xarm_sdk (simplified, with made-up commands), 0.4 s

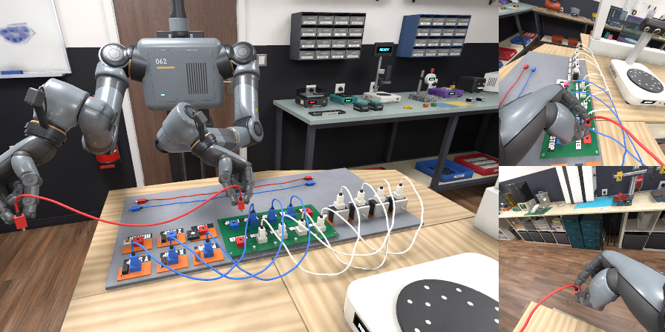R 722 -270 181, 64 26 -72, 12 -96 -25, 0, tips 13 35 123, 24 57 125, 6 45 64, -14 43 56. L 645 115 119, 71 4 -71, 28 -93 23, 0, tips 14 -35 123, 24 -58 125, 6 -45 63, -14 -43 56. Base. Camera 1190 36 444, -90 17 -41, 19 98 -1
right.set_servo_cartesian([722.5, -270.5, 180.7, -161.0, -40.3, -5.6])
right.set_gripper_position(0)
right.move_thumb(12.8, 34.7, 123.4)
right.move_index(24.4, 56.9, 125.1)
right.move_middle(5.6, 45.0, 63.6)
right.move_ring(-13.6, 42.8, 56.0)
left.set_servo_cartesian([645.0, 115.4, 119.2, 161.9, -41.8, 29.1])
left.set_gripper_position(0)
left.move_thumb(13.9, -35.1, 123.5)
left.move_index(24.5, -57.9, 125.0)
left.move_middle(5.6, -45.0, 63.1)
left.move_ring(-13.5, -42.7, 56.3)
base.move(0.0, 0.0, 0.0)

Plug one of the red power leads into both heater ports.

right.set_servo_cartesian([722.3, -271.0, 180.8, -161.0, -40.3, -5.6])
right.move_thumb(17.9, 47.6, 119.9)
right.move_index(23.3, 44.5, 120.2)
right.move_middle(5.6, 45.1, 63.6)
right.move_ring(-13.4, 42.3, 55.9)
left.set_servo_cartesian([646.5, 99.1, 80.8, 159.7, -41.2, 32.6])
left.move_thumb(17.9, -48.0, 119.5)
left.move_index(23.5, -44.9, 120.0)
left.move_middle(5.6, -45.1, 63.1)
left.move_ring(-13.4, -42.4, 56.5)
